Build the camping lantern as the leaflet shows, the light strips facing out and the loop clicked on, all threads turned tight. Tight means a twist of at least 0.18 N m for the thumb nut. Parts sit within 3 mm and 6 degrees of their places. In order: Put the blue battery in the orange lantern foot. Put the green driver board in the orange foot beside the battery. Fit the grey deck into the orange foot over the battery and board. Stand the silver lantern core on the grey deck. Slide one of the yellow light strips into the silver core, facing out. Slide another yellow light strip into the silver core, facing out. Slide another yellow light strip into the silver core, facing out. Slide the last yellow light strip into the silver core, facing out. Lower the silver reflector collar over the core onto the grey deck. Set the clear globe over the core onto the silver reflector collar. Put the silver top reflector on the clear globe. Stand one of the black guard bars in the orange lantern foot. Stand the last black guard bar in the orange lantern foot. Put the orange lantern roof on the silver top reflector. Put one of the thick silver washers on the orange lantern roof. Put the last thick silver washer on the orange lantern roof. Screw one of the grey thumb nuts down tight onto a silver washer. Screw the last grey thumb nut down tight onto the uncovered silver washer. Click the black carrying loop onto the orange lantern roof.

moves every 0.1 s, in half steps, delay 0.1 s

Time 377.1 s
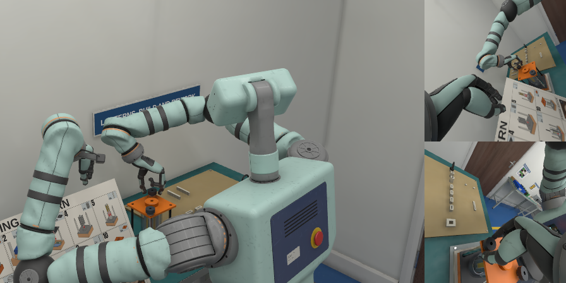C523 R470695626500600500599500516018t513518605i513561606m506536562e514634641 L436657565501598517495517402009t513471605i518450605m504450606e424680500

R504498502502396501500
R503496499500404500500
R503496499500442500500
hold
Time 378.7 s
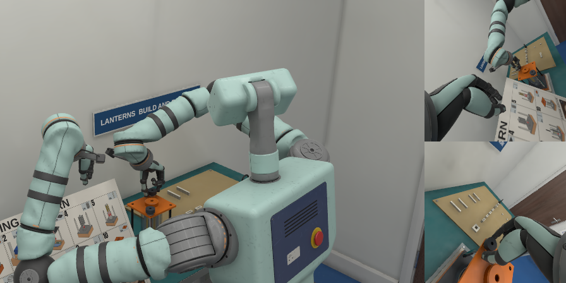C523 R470695626500600500568500574018t513518605i513561606m506536562e516627639 L436657565501598517495517402009t513471605i518450605m504450606e425680500

hold
hold
R503496503500504500500t500506500i500494500
R502494505500508500500
Ri500494500
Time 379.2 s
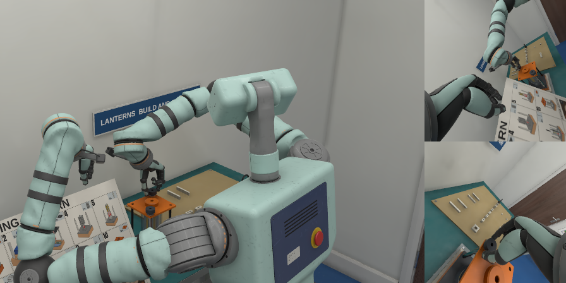C523 R470695627500600500570500572014t513520605i513557606m506536562e516627639 L436657565501598517495517402009t513471605i518450605m504450606e425680500

Rt500500499i500494500
Rt501507498i501492498
Rt502520494i503481493m500500498
Rt503531488i505472486m500500497
R503496499499504502500t504533486i505471485
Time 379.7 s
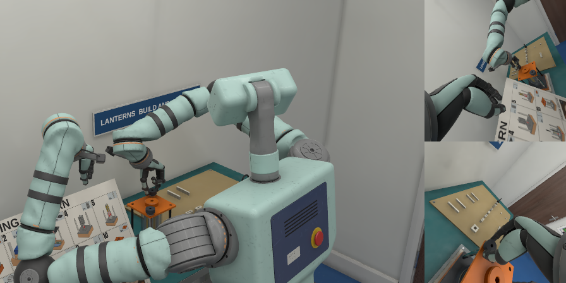C523 R470695627500600500570500571011t513521604i514553605m506536561e516627639 L436657565501598517495517402009t513471605i518450605m504450606e425680500

R503496499499520502500t504533486i505471485m500500497
R502496501500536500500
R502496501500544500500m500500497
R504496500500544500500
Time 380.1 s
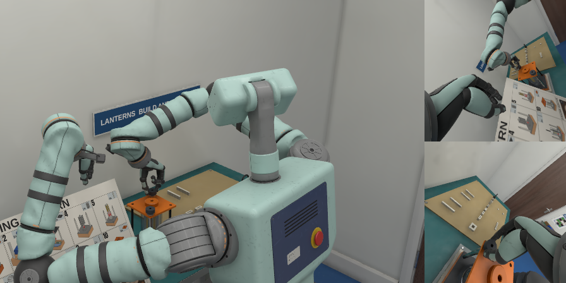C523 R470695627500600500582500557010t511522604i513553605m506537558e515629639 L436657565501599517495517402009t513471605i518450605m504450606e425680500

R504496500500544500500e491526505
R503496499500546500500m500500498
R504498500500546500500
R504498500499544502500
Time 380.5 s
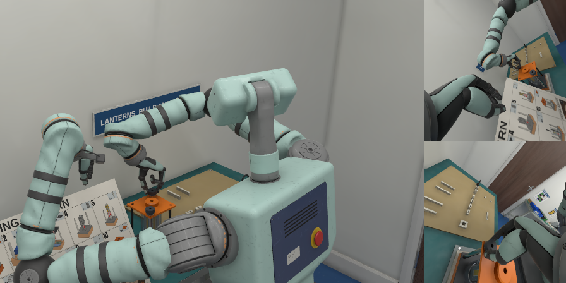C523 R470695627500600500597500525010t510522604i513553605m506537555e514633641 L436657565501598517495517402009t513471605i518450605m504450606e424680500

R504496500499544502500t508533486m500501498
R503496499500546500500
R503496499500546500500
R504498500500544500500
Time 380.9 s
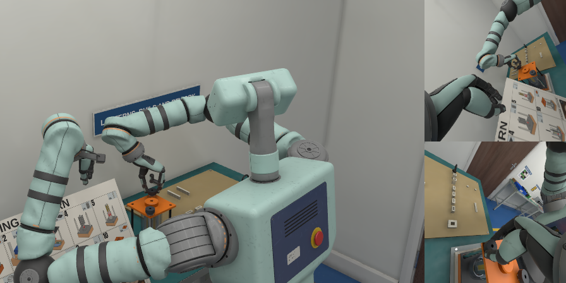C523 R470695627500600500600500490010t510522604i513553605m506538553e515638644 L436657565501598517495517402009t513471605i518450605m504450606e425680500

R504498500500544500500
R503496499499544502500
R503496499499546502500
R503496499500542500500
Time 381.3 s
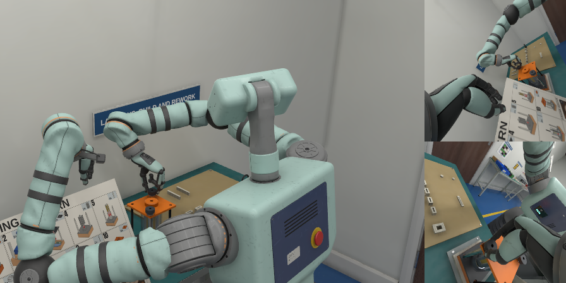C523 R470695627500600501592501462010t510523604i513553605m506538553e517643648 L436657565501598517495517402009t513471605i518450605m504450606e425680500

R502498501500526500500t510532485
hold
R503496499
hold
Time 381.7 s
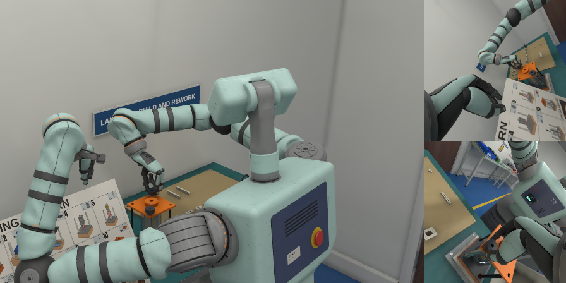C523 R470695627500600500583500444010t509523604i514554605m506538553e520647651 L436656565501599517495517402009t513471605i518450605m504450606e425680500

hold
hold
R503496499500512500500
R503496499500524500500t510532486
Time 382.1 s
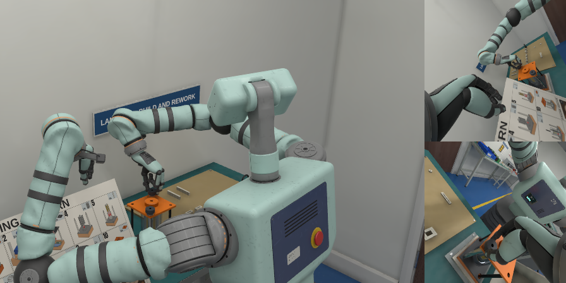C523 R470695627500600500582500443010t510523604i514554605m506538553e520648651 L436657565501598517495517402009t513471605i518450605m504450606e425680500

R503496499500528500500e510530513
R503496499499528502500
R504496502499530502500
R503496499500530500500t511532486
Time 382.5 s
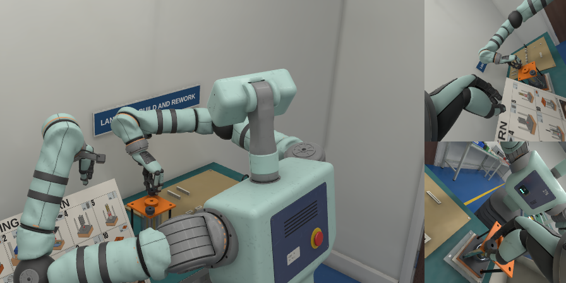C523 R470695627500600500569501427010t510523604i514554605m506538553e523654655 L436657565501599517495517402009t513471605i518450605m504450606e424680500

R503496499500528500500
R503496499500528500500
R503496499500528500500
R502496501500526500500
